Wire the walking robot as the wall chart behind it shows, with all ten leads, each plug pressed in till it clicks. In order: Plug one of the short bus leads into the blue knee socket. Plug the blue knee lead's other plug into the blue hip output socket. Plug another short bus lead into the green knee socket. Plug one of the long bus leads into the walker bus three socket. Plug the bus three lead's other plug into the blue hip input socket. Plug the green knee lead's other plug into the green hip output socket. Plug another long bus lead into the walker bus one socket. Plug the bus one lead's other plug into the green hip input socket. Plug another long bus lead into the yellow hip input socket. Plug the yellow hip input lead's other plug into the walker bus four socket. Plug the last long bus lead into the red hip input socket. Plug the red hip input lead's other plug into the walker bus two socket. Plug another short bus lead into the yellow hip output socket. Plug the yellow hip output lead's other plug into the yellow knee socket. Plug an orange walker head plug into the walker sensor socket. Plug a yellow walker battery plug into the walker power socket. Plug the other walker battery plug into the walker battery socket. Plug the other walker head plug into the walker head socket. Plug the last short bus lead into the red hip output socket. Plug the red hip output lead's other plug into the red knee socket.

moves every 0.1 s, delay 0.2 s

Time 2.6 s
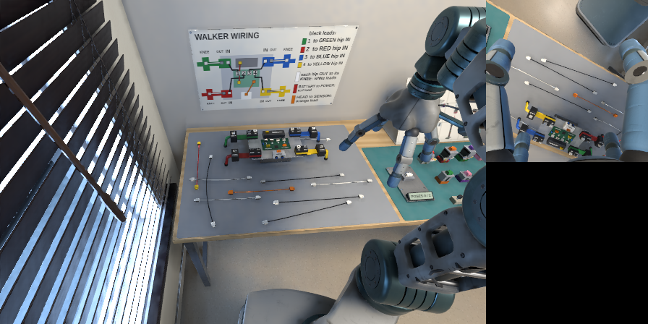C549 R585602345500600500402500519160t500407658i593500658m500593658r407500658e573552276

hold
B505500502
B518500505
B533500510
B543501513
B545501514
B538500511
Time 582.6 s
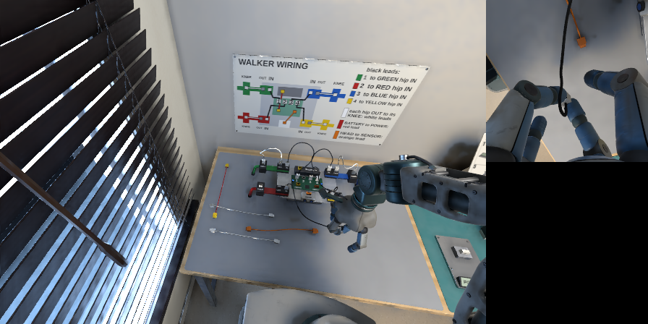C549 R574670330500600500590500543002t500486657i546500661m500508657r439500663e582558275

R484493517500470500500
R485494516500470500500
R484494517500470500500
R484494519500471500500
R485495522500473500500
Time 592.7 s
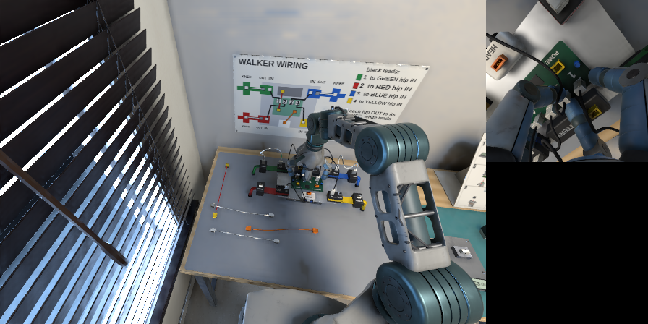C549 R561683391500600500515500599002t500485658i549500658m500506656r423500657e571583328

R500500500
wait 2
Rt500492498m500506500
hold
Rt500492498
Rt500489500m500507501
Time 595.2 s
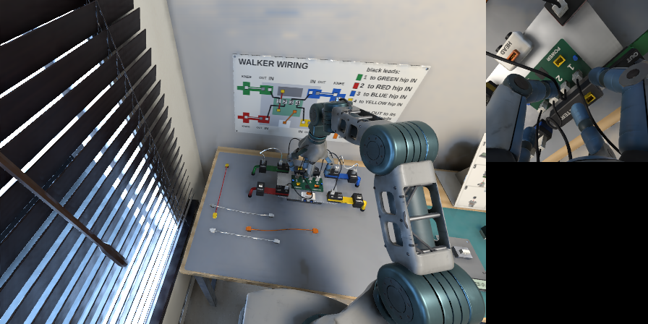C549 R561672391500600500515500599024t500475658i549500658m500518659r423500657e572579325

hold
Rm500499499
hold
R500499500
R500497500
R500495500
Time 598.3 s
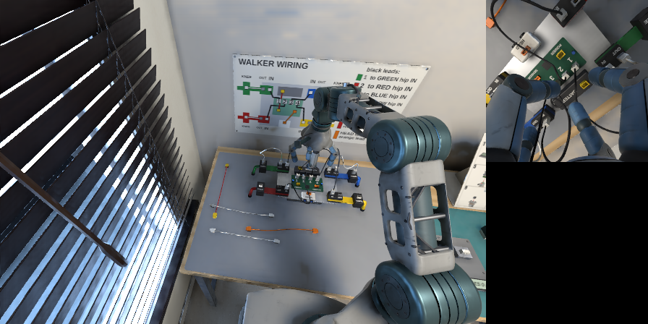C549 R561661391499600500515500599021t500475658i549500658m500516657r424500658e572575323

R500515500
R500514500
R500508500
hold
hold
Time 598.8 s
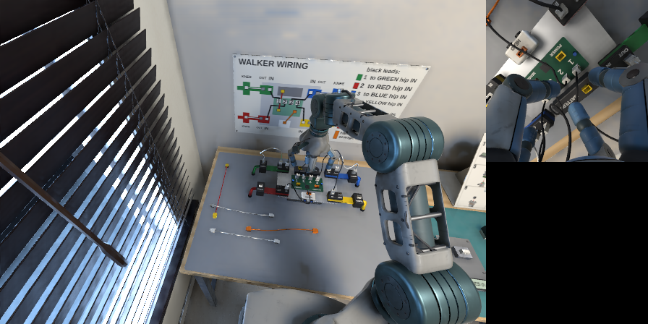C549 R561667391501600500515500599021t500475658i549500658m500516657r423500657e571577324

hold
Rt500488499i515500500m500506499
Rt500481502
Rt500476504i515500500m500513504
Rt500474503i514500499m500515504
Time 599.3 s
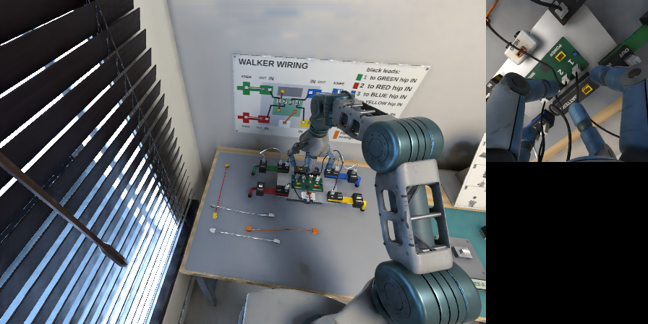C549 R561667391501600500515500599035t500465658i559500658m500519657r423500657e571577324

Rt500477500i511500499m500515504
Rt500480498i509500499m500513502
Rt500482497i506500500m500513502
Rm500512501
Rm500512500
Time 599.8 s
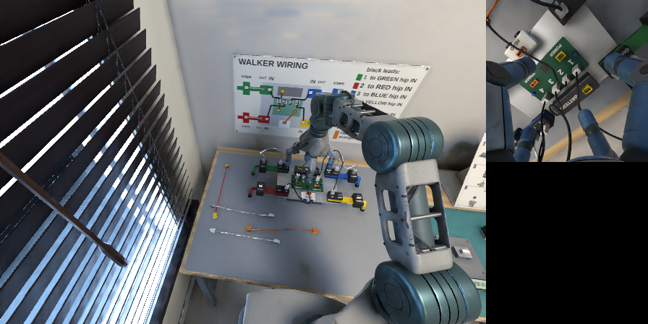C549 R561667391501600500515500599090t500430659i574500657m500539662r423500657e571577324

Rt500498499i501500500m500511500
Rm500511499
Rm500511499
Rm500511499
Rm500511498
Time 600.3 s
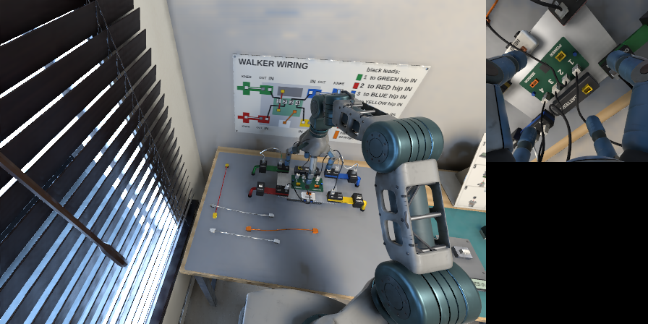C549 R561667391501600500515500599113t500424657i576500657m500556661r423500657e571577324

Rm500511498
Rm500511498
Rm500511497
Rm500508498
hold
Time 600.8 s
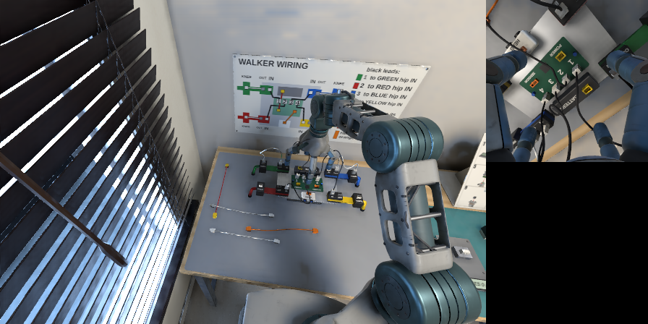C549 R561667391501600500515500599131t500424657i576500657m500573658r423500657e571577324

hold
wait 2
R500499500
R500497500
R500495500
R500494500
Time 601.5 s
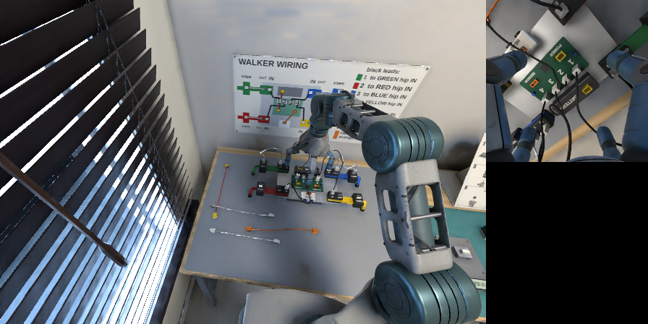C549 R561666391501600500515500599134t500424657i576500657m500576658r423500657e571577324

R500494500501500501500
R500494500
R500494500
R500494500
R500494500
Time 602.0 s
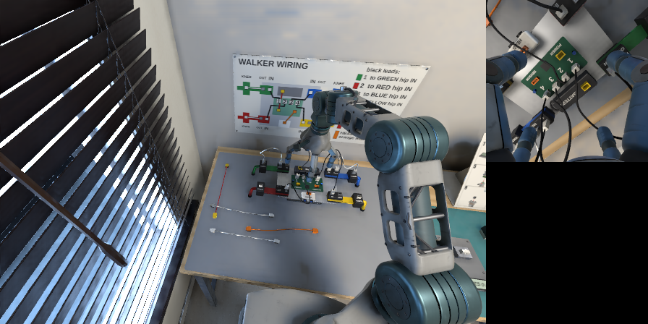C549 R561663391500600501515499599134t500424657i576500657m500576658r423500657e571575323

R501494500
R500494500
R500494500
R500494500
R500500500
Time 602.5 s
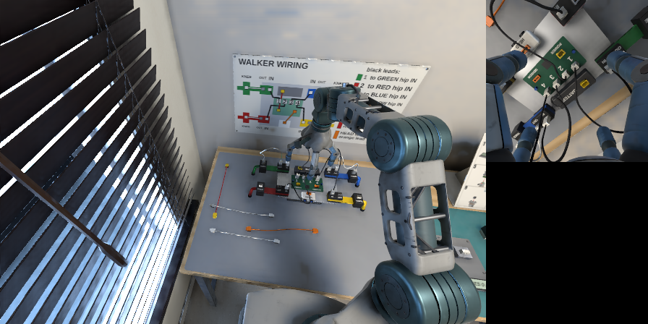C549 R561660391500600501515499599134t500424657i576500657m500576658r424500658e572574322

hold
Rr499500500
hold
hold
hold
